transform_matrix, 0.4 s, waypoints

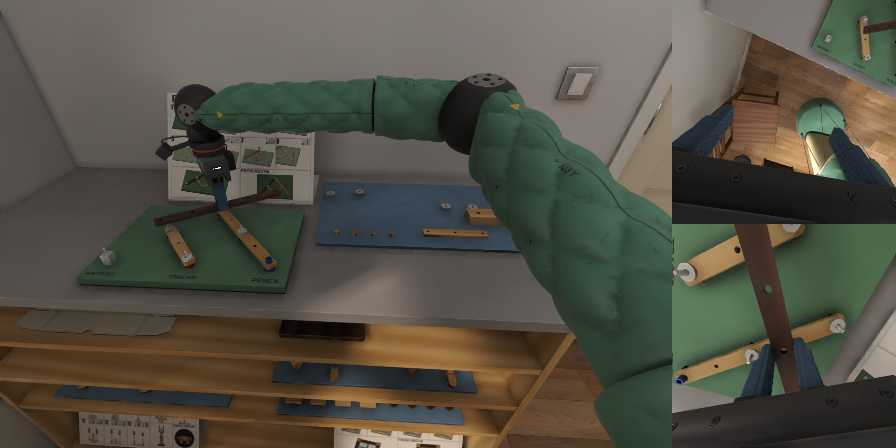R 798 185 95, -1 -1 -100, 92 39 -1, 23. L 548 543 485, 0 0 -100, 0 -100 0, 110. Base. Head -6 34. Camera 149 -4 465, 82 -10 -57, -11 -99 1
right matrix: -0.390 0.921 -0.010 0.798 0.921 0.390 -0.008 0.185 -0.003 -0.012 -1.000 0.095; gripper: 0.023
left matrix: 1.000 0.000 -0.002 0.548 0.000 -1.000 0.000 0.543 -0.002 0.000 -1.000 0.485; gripper: 0.110
base: 0.000 0.000 0.000
head: -0.113 0.594

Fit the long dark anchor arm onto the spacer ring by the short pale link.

right matrix: -0.583 0.812 -0.006 0.786 0.812 0.583 -0.002 0.281 0.002 -0.006 -1.000 0.093; gripper: 0.000
left matrix: 1.000 0.000 -0.002 0.548 0.000 -1.000 -0.001 0.543 -0.002 0.001 -1.000 0.485
